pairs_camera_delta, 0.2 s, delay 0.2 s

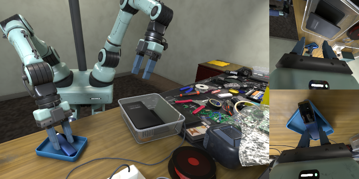R -228 168 551, 25 95 16, 68 -29 68, 34. L 23 -62 664, -33 93 19, 57 35 -74, 60. Camera 1257, 3 -91 -42

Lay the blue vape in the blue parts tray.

R: position x=+0 y=-17 z=-7
